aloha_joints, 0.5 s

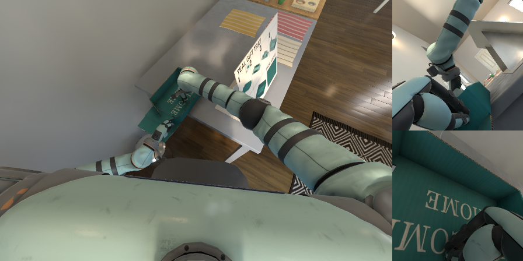R joints 65 -3 -60 45 60 -71 49, 505 117 812, -21 -12 -97, 83 50 -24, 0, tips 11 30 103, 18 36 103, 4 39 103. L joints -1 51 -58 116 -75 -48 130, 339 154 837, 70 -29 -65, -60 25 -76, 0, tips 13 -36 104, 18 -44 105, 4 -41 105. Torso joints 295. Base. Head 6 63. Camera 89 8 1400, 39 4 -92, 10 -100 -1
[-0.016, 0.897, -1.005, 2.033, -1.311, -0.835, 2.271, 0.00, 0.013, -0.036, 0.104, 0.018, -0.044, 0.105, 0.004, -0.041, 0.105, 1.134, -0.056, -1.045, 0.792, 1.055, -1.238, 0.853, 0.00, 0.011, 0.030, 0.103, 0.018, 0.036, 0.103, 0.004, 0.039, 0.103, 0.295, 0.000, 0.000, 0.000, 0.099, 1.100]

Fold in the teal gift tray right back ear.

[0.100, 0.935, -0.990, 1.912, -1.440, -0.757, 2.491, 0.00, 0.013, -0.039, 0.103, 0.018, -0.042, 0.105, 0.004, -0.040, 0.105, 1.127, -0.059, -1.051, 0.784, 1.050, -1.228, 0.847, 0.00, 0.012, 0.031, 0.102, 0.018, 0.040, 0.104, 0.003, 0.041, 0.104, 0.295, 0.000, 0.000, 0.000, 0.099, 1.099]
